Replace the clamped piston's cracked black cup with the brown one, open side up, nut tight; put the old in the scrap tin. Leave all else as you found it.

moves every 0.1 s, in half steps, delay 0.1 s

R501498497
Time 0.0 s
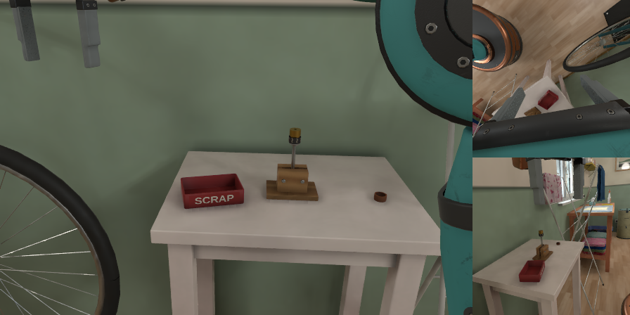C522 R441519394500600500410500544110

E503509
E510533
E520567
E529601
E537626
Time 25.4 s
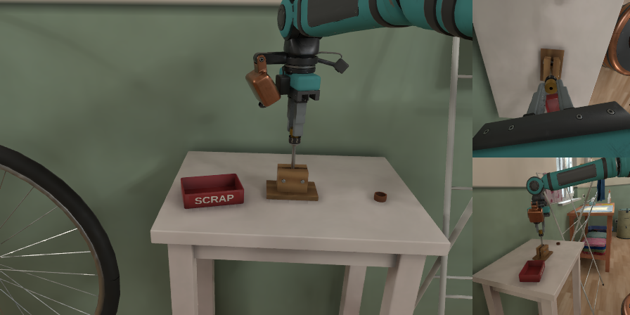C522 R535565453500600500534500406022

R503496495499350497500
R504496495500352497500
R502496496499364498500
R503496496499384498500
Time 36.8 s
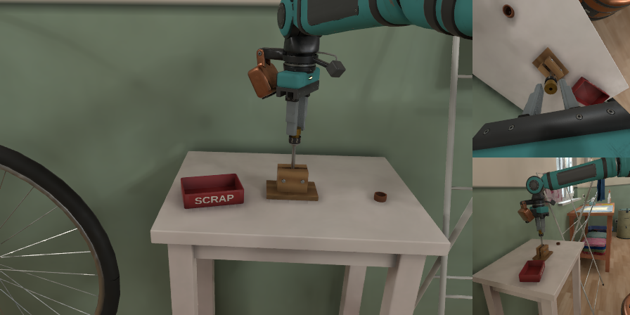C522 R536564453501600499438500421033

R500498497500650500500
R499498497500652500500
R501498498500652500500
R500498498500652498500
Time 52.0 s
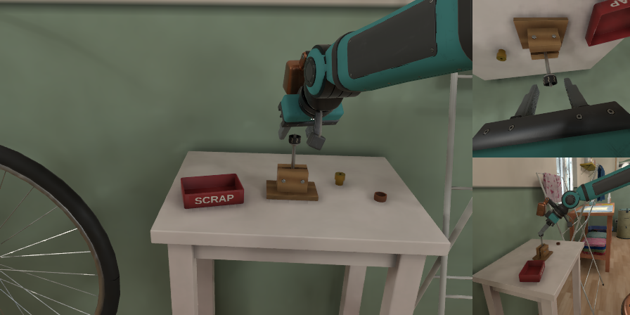C522 R535566454486570570402500480051

hold
hold
R500498498500500500470
hold
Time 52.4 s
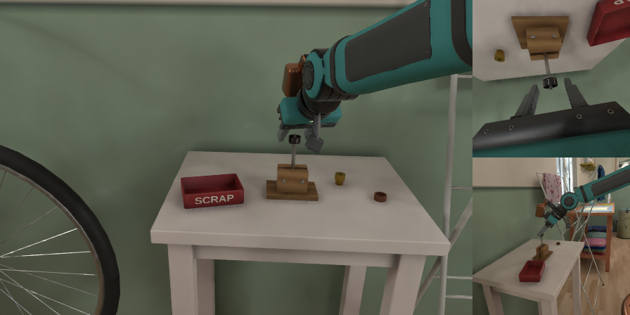C522 R535567455486570570402500480051

hold
hold
hold
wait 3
R500480498
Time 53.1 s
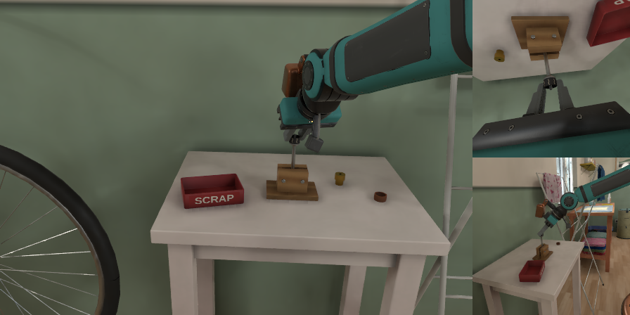C522 R535567455486570570402500480023

R500462498
R500438498
R499426496
R481424494
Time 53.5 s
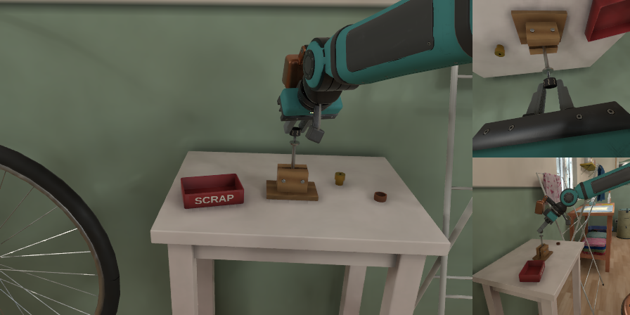C522 R535560455486570570402500480023

R457432491500498500500
R425464489500494500500
R403502486500492500500
R389538485500488500500
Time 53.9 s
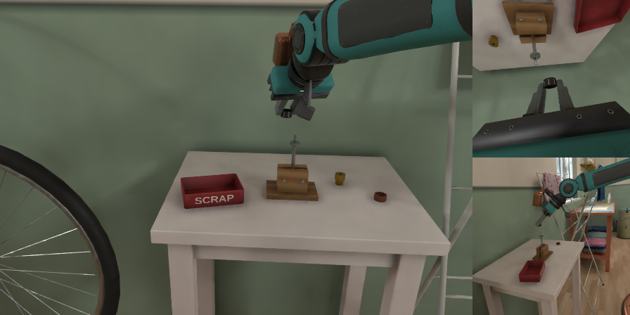C522 R526553454484570569402500478023

R387558483500488500500
R389570484502486500500
R393576483501486502500
R398582484501486502500
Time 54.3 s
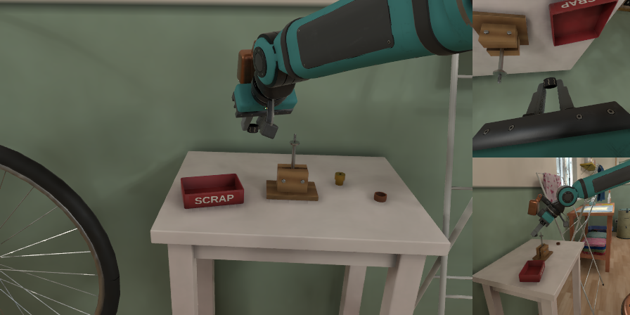C522 R508564452480570568404500471023

R405588484499488502500
R416588486500490500500
R430584487500492500500
R453570490
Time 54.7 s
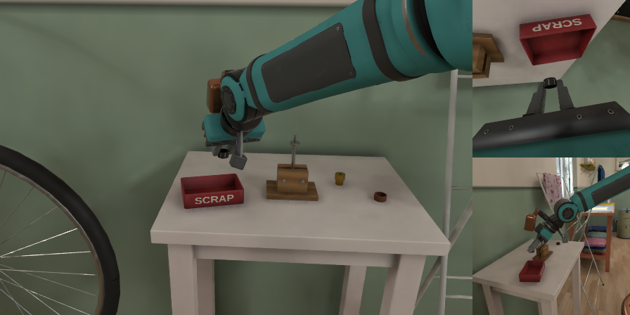C522 R495576450476570567406500466023

R470550494
R487530495
hold
hold
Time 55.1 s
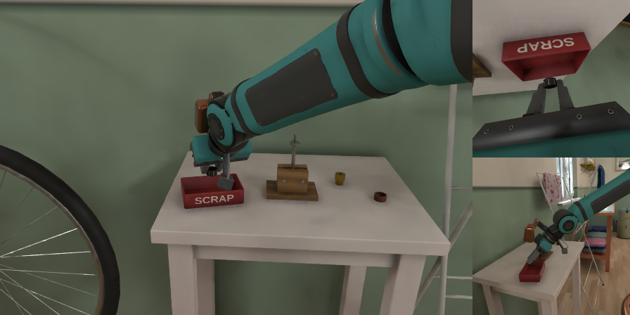C522 R490585450475570567406500465023

hold
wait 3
R501516498
R500534500
R500550500500498500500
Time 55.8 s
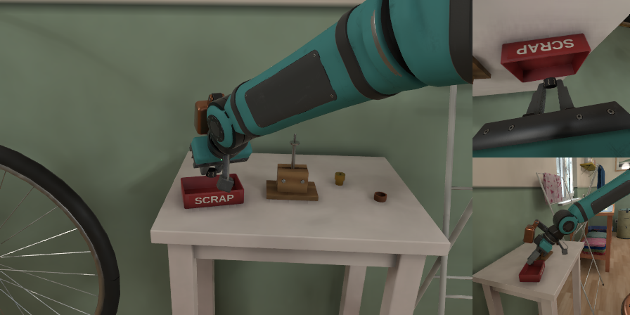C522 R490586450475570567406500465023

R500552500
R499546497
R499536497
R499522497
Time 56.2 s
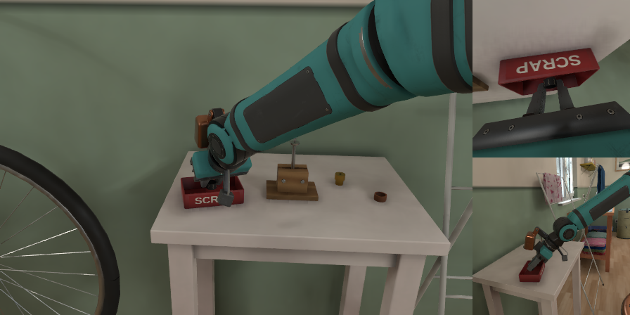C522 R490594450474570566407500464023

R501510496
hold
hold
hold
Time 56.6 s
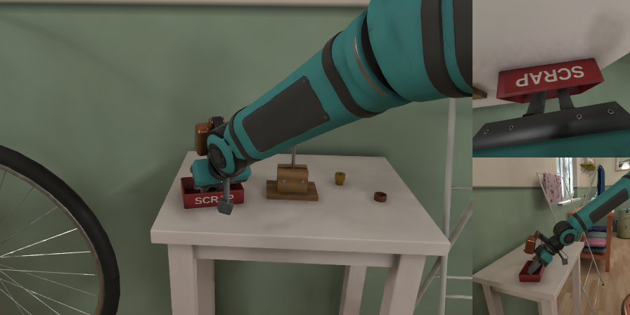C522 R490597450474570566407500464023

hold
hold
R501496498500500500510
hold
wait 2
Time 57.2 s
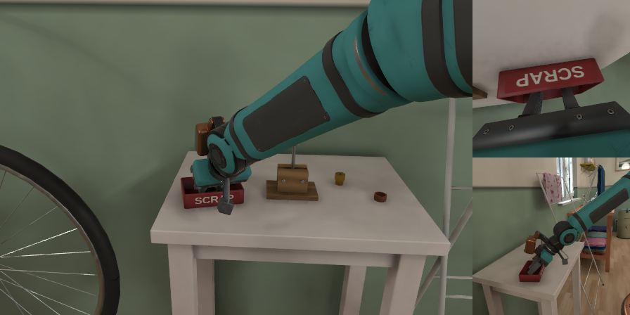C522 R490597450474570566407500464033

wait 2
R501478498
R501456498
R501428498
R503408497
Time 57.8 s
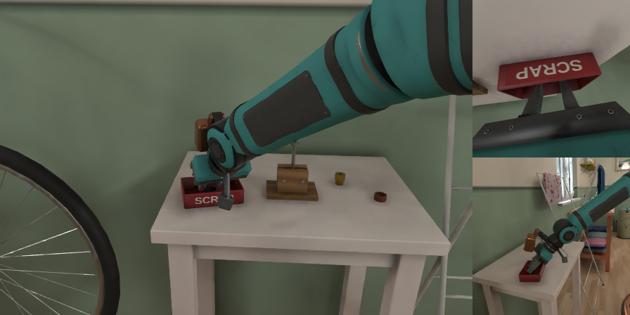C522 R490593450474570566407500464033

R510388497
R519372496500500500519
R536366497
R553370495
